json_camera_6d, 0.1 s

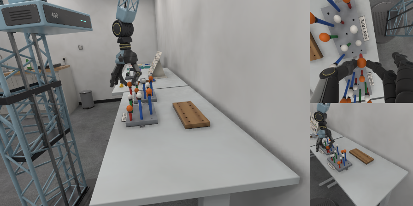R -141 -116 992, 7 94 32, -98 0 22, 19, tips 0 -22 174, 30 95 176, 0 21 177, -30 95 176. Camera 364, -8 -94 -32
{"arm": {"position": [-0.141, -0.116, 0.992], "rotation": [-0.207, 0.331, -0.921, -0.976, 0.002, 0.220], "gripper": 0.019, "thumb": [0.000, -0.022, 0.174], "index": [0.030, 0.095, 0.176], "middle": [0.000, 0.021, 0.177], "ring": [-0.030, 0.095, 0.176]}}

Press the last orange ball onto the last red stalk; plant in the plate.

{"arm": {"position": [-0.140, -0.082, 1.003], "rotation": [-0.156, 0.330, -0.931, -0.985, 0.018, 0.171], "gripper": 0.004, "thumb": [0.000, 0.014, 0.155], "index": [0.030, 0.096, 0.176], "middle": [0.000, -0.034, 0.140], "ring": [-0.030, 0.095, 0.176]}}
